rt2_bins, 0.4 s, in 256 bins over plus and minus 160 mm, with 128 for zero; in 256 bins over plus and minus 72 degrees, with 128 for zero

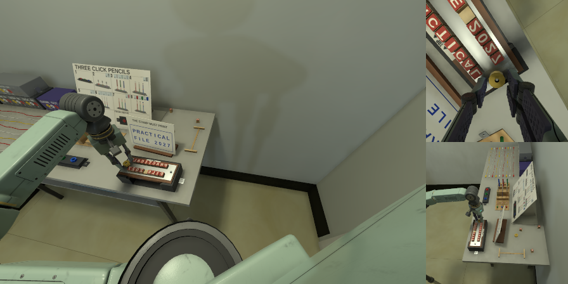R 672 145 865, 1 0 -100, -34 94 0, 31. Base. Camera 228 -32 1348, 61 -27 -75, -41 -91 0

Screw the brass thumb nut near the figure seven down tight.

0 120 123 141 122 128 112 106 128 128 128
